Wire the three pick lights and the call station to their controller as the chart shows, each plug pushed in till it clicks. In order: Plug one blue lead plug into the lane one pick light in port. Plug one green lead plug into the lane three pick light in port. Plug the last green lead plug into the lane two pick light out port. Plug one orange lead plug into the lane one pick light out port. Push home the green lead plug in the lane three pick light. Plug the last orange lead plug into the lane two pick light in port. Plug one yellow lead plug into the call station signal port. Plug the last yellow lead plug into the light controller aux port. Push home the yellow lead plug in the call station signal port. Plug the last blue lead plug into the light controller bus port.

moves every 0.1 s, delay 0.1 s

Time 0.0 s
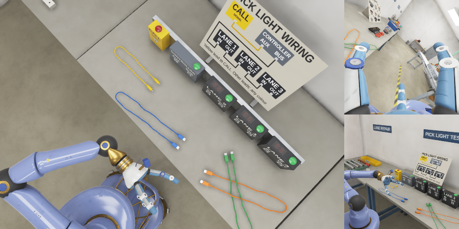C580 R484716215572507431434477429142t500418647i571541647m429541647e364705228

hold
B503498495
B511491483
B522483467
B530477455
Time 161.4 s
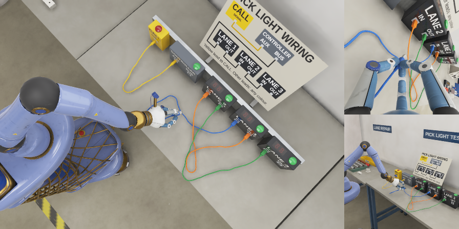C580 R498764299571566526561462430007t500485646i504502641m487509646e411654288

R499503548501482499500t500513493i497498498m513483489
R500505547501483500500t500512494i498499499m512484490e507510503
R503507547501483500500i499500500m511484491
R506509544501484500500t500511494
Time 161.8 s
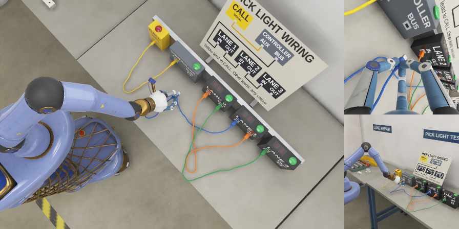C580 R497766320563565543576462447006t500485646i503502641m487508646e413657289

R509509532501487500500i501501500
R510508522501491500500m510484491
R508505513
R506503507t500512494i497498498m511485491
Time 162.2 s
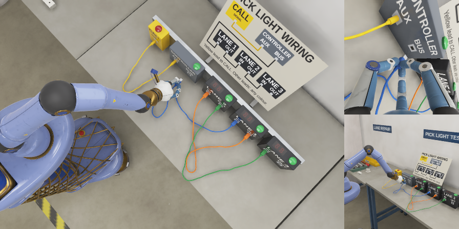C580 R500769333555565553584462460007t500485646i504503641m487508646e418663288

Rt500509496i500499500m508489494
R501500501t500507497i503501502m506491496
R500499500500500499500t500508496i503502502m507490494
R500500500i501501501m507490495
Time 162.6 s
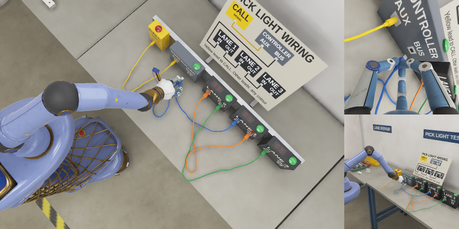C580 R501770335555564554584462460008t500485646i505502642m487509646e419665288

Rt500507497i501501501m506491496
Ri501500500
R502500500
R506500503501502501500
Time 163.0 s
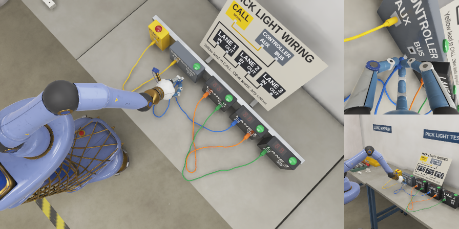C580 R501770335555564554583462460009t500485646i506503643m487509646e419665289

R510501505501504502500
R510501506501503502500
R508501505501502501500
R506499505
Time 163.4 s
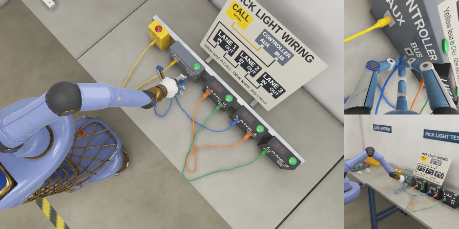C580 R505771337555565552583464456009t500485646i506503642m487509646e421667289

R506499506
R505500506
R505500505
R504500504
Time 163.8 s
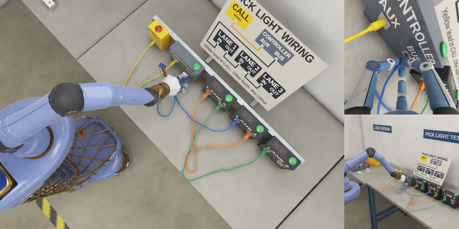C580 R508771339556565552582464456009t500485646i506503642m487509646e422669289

R504499504
hold
Rt500509496i498499499m508490494
Rt500510495i496498498m510489493
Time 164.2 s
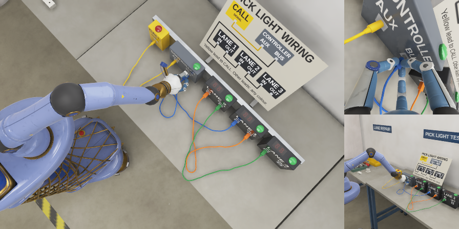C580 R509770340556565552582464456009t500485646i506503642m486508646e422670289

Rt500511494i494497497m512487492
Rt500513493i494497496m513486490
Rm514485490
Rt500514492i493496495m516484488
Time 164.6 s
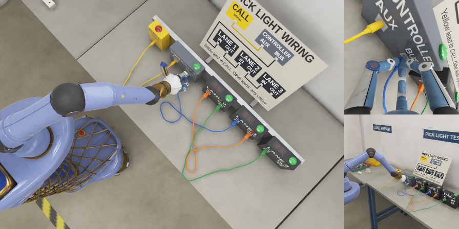C580 R509770340556565552582464456006t500486645i503502641m487508646e422670289

Rt500515492m516483488
R502500502m517483487
R503500503i493496495
R505501504e501503504
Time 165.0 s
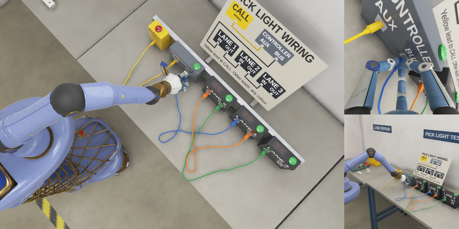C580 R509770341556564552582464456005t500486645i502501640m487508646e422670289

R505501504t500516492i494496496
R506500505
R507501506
R508501508i496498497
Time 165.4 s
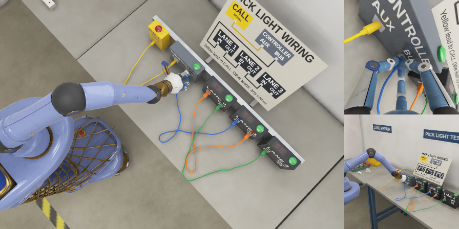C580 R510770341556565552582464456005t500485646i501500639m486507646e423671289

R507501508
Rt499516491i497499499
R505501505
hold
Rt499518490m520484485
R504501504t499519490i497499499m521484485
